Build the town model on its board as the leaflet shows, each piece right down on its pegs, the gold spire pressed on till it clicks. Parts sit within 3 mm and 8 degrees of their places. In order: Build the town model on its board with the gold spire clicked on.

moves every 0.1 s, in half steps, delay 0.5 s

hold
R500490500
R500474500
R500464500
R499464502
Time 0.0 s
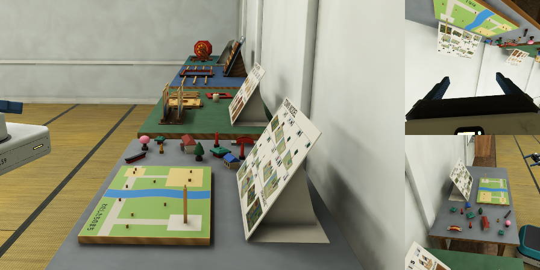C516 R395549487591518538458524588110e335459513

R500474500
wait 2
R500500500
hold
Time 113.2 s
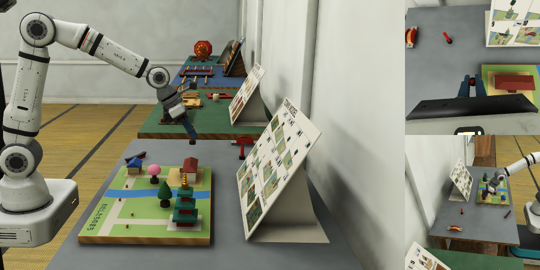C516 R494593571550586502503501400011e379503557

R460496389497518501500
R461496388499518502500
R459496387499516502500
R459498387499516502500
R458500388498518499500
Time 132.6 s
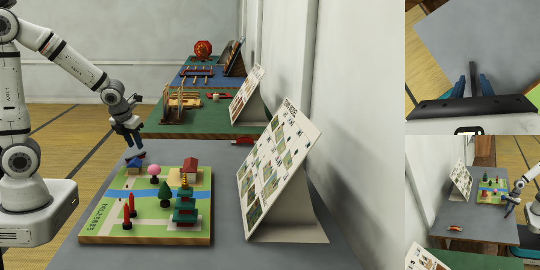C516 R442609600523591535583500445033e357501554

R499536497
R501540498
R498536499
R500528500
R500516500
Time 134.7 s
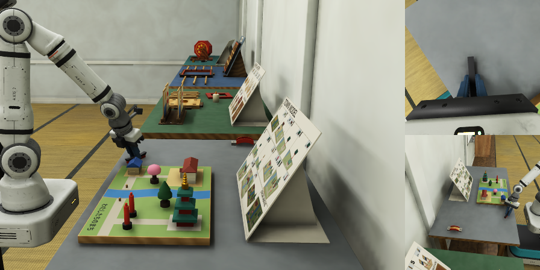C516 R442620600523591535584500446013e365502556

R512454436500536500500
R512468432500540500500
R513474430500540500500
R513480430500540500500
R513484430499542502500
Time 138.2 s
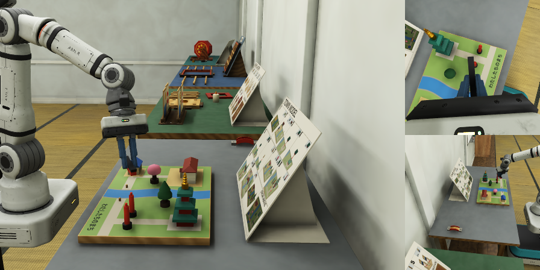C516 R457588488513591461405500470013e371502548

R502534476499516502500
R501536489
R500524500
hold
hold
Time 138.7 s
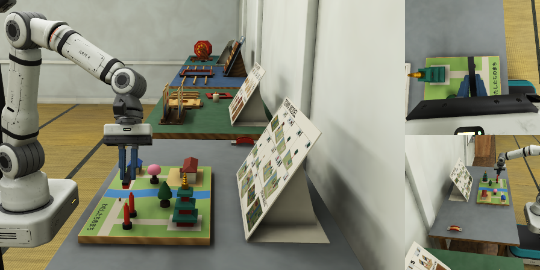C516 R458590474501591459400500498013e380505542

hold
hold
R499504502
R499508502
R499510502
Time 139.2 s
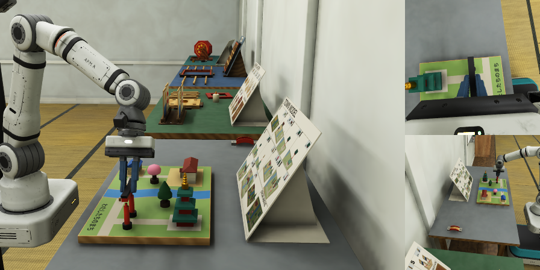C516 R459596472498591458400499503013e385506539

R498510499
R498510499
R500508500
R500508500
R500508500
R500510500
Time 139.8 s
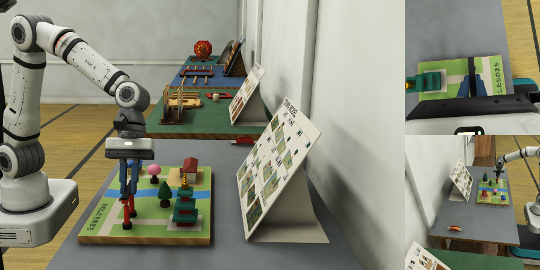C516 R458598472498591458400499503013e385506539

R500508500
hold
hold
R500504500500498500515
hold
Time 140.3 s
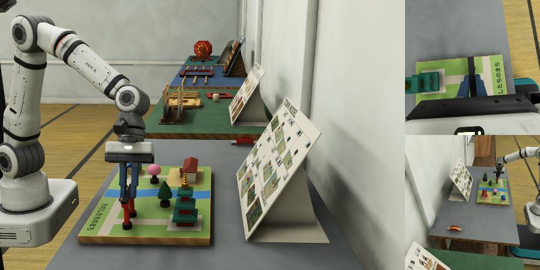C516 R458600472498591458400499503013e386507538

hold
R500500500
hold
hold
hold
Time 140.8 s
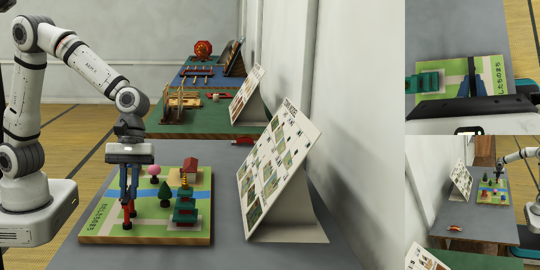C516 R458601472499591458400499502017e386507538

hold
R499476502
R502454505
R510444524501494498500
R523454545500488500522
R539472571498482499500
R549488590498478499500
R553502599500474500500
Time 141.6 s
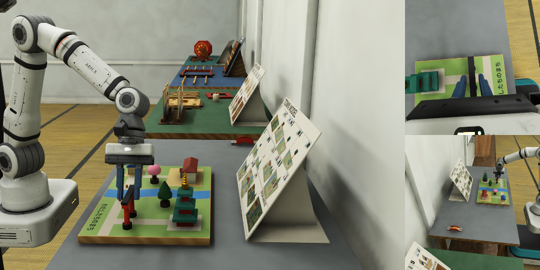C516 R458600472498591458400499502028e386506538

R554506602500474500500
R555508603498474499500
R556508606498472499500
R554508605500472500500
R555506603500472500500
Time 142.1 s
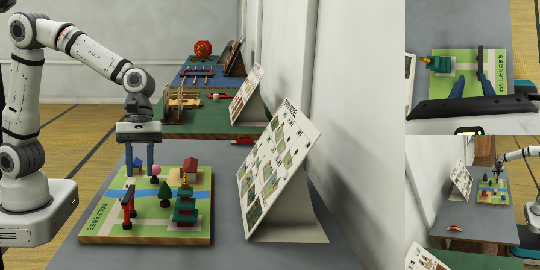C516 R467590488505590458401500488046e382505545

R555506603500474500500
R554508605499474497500
R554508605499474497500
R554508605501472498500
R555508603500472500500
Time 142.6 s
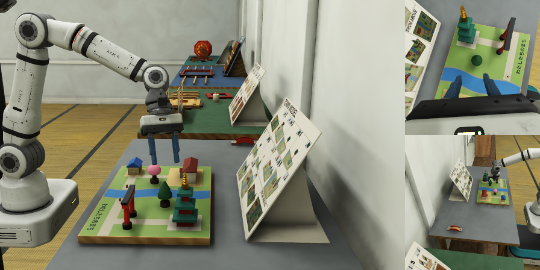C516 R480592515515590459406500465050e386505551

R554506605498472499500
R554506605499474497500
R554508605501474498500
R554508605501472498500
R554506605499472497500
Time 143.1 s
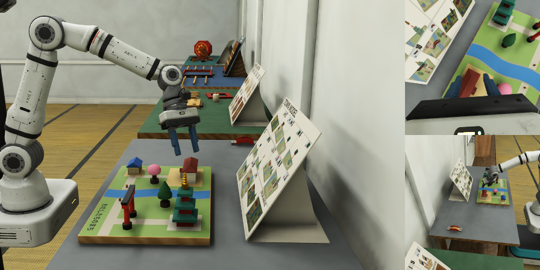C516 R493594539524589462416500446050e392507556

R554506605499474497500
R554506605501474498500
R553508607501472498500
R552506606499472497500
R553506607499472497500
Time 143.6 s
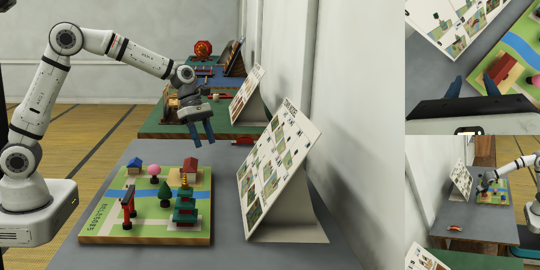C516 R508596569534589469433500426050e404513566

R554506605501474498500
R554506605501474498500
R552508606499474497500
R552508606499472497500
R552506606501472498500
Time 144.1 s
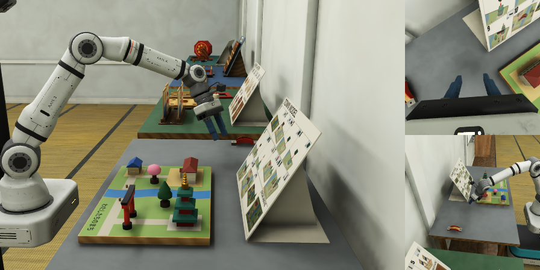C516 R520597593541588476450500414050e412519575

R553506607501472498500
R552508606500474496500
R547516594500476496500
R539522578501480498500
R526530548501488498500
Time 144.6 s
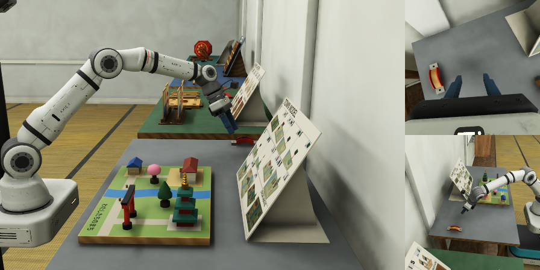C516 R533599620547587486471500404050e424533587

R512532525501494498500
R503518504
hold
hold
R500496500
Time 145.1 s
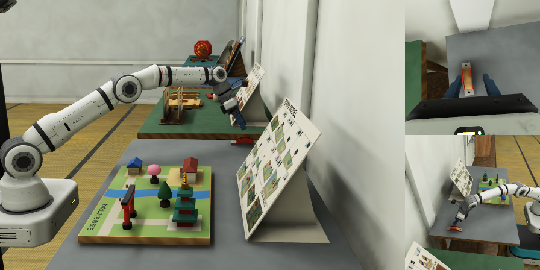C516 R545603645550587496492500400050e436557600

hold
hold
R500514500
R500530500500498500500
R500542500
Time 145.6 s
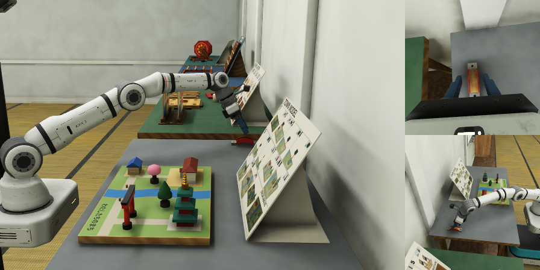C516 R547607648550586498495500400050e438561601

R501542498
R500538500
R500530500
R500516500
hold
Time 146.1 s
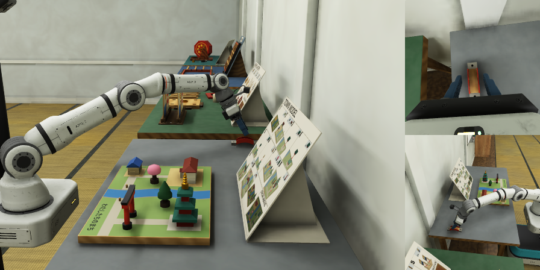C516 R547610648550586498495500400050e438561601

hold
hold
hold
hold
R498498499500500500460
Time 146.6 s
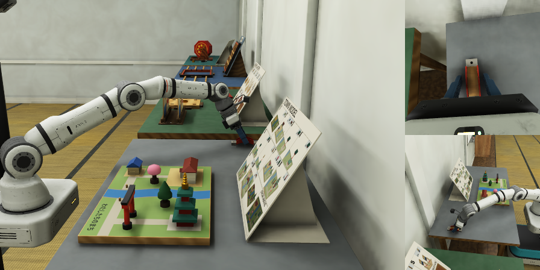C516 R547618648550586498496500400050e438561601

R498498499500500500460
R500500500500500500460
R500500500500500500460
R500500500500500500466
hold
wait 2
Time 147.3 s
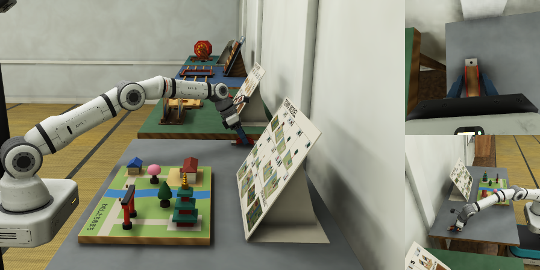C516 R547618648550586498496500400034e438561601

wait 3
R500476500
R498450499
R496422495500502500500
R491416488500504500500
R478422470500510500500
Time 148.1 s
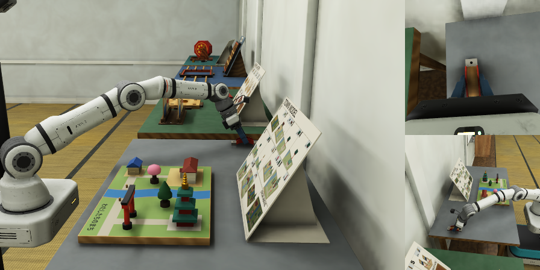C516 R547618648550586498496500400030e438561601

R463438448500518500500
R445462425500524500500
R434484412499528502500
R429492404499530502500
R430494403499532502500
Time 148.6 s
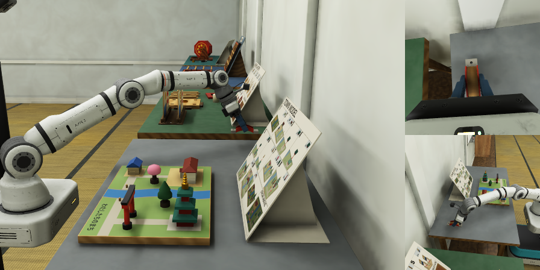C516 R545602645550586497493501400030e435556599

R428496402499534502500
R428498402499532502500
R428496402499532502500
R430496403500532500500
R429496404500532500500
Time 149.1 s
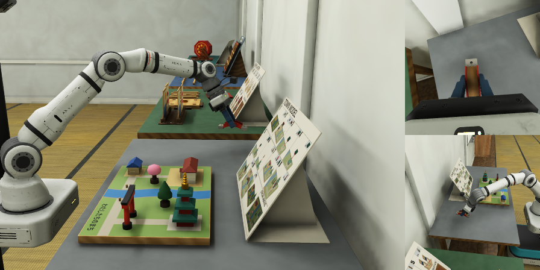C516 R531596626549586486472501404030e424534590

R427496403499532502500
R428496402499534502500
R429496404499534502500
R429496404499532502500
R427496403499532502500
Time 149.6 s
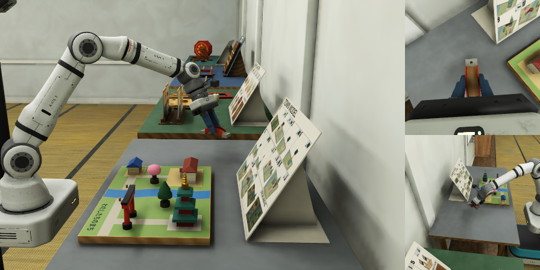C516 R513596601543586474446501416030e409518579

R427496403500532500500
R427496403500532500500
R429496404499532502500
R429496404499532502500
R429496404499532502500
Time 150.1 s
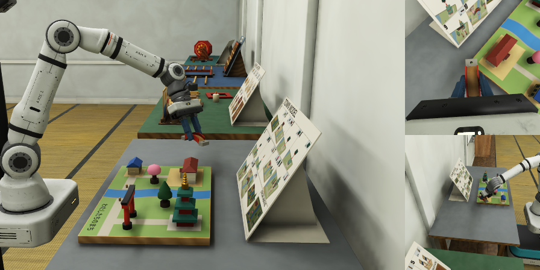C516 R495595576533587463425500434030e396510568

R427496403498532499500
R429496404498532499500
R428496406500532500500
R427496405499532502500
R428496406499532502500
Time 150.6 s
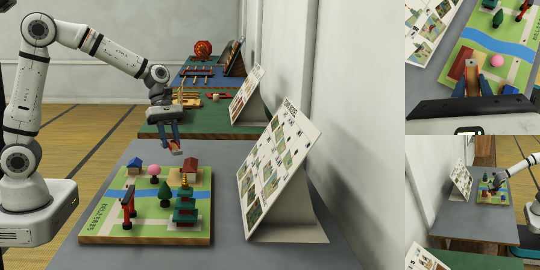C516 R476594551522587455410501457030e382504560

R433506411499530502500
R440520422500528500500
R458542443499520502500
R476558464499512502500
R491560484
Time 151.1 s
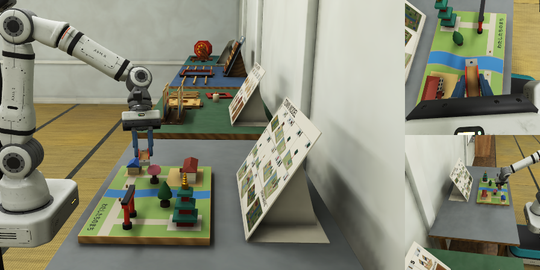C516 R456593525507586450401501487030e368502554

R497548494
R500528500
hold
hold
hold
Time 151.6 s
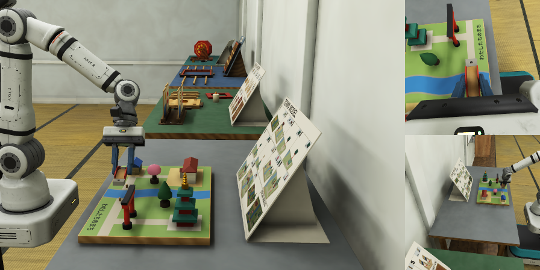C516 R446603512499586450400500502030e368502553

hold
R503504499
R503508499
R503510499
R503508499
R503508499
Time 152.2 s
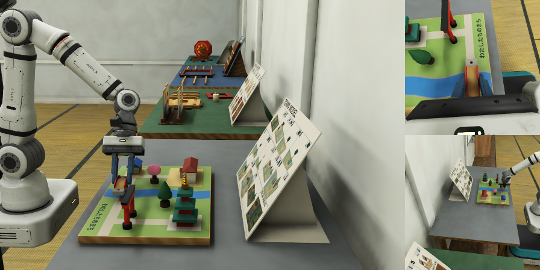C516 R446608512499586450400500502030e372502552

R500510500
R500510500
R500510500
R500510500
R500512500501500498500
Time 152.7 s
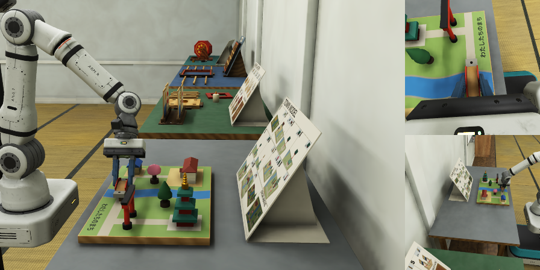C516 R447610511499586450400500502030e374503552

hold
R500504500
hold
hold
R500502500500500500515
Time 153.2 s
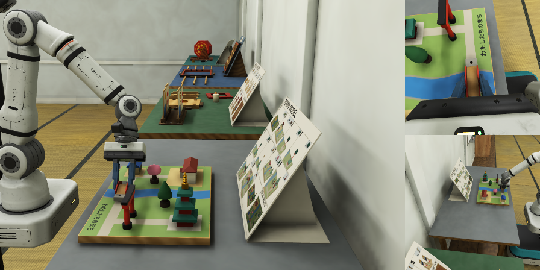C516 R447612512499586450400500502030e376503552

hold
hold
hold
hold
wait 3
R500480500
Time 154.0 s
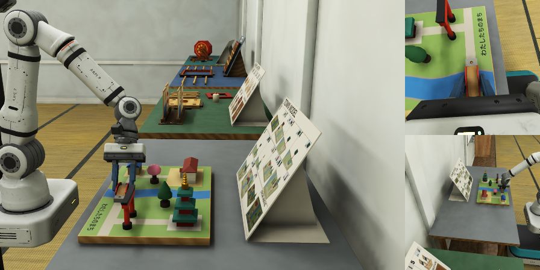C516 R447613511499587450400500502043e376503551

R500458500
R497436501
R495426502500500500540
R486422501500500500540
R474424502500500500540
R454430500500500500540
R437438502500502500540
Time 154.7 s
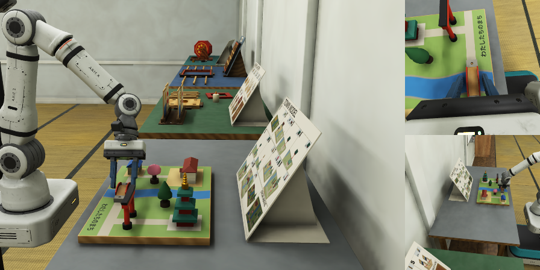C516 R447609512499587450400500502045e373503552

R424456502500502500540
R423472503500500500533
R437484502
R456490501
R479496500
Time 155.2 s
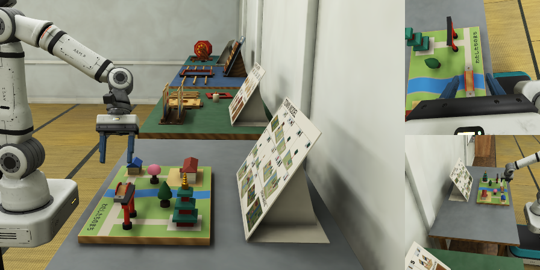C516 R440589512500587450400501502072e353502555

R493498501
hold
R500500500
hold
hold
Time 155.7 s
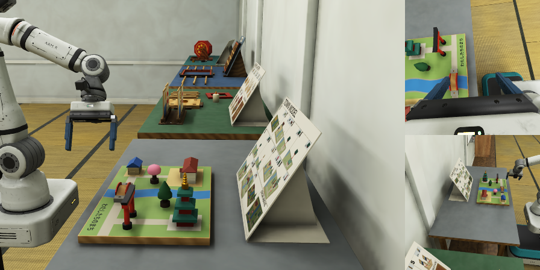C516 R425583512500587450400501502110e338504558

hold
hold
hold
hold
hold
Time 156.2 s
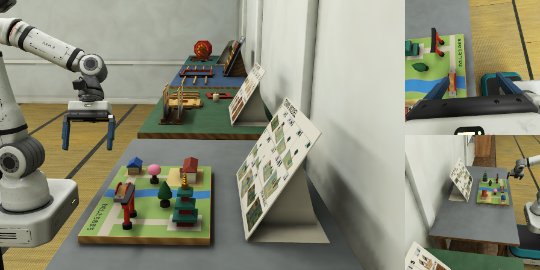C516 R424583512500587450400501502110e337504558

hold
hold
hold
hold
hold
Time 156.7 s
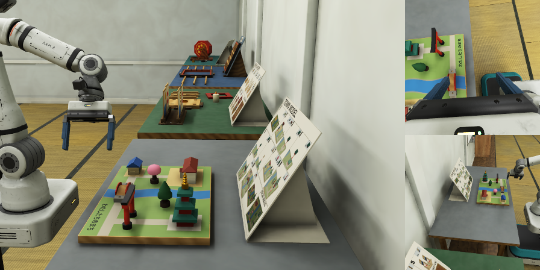C516 R424583512499587450400501502110e337504558

done
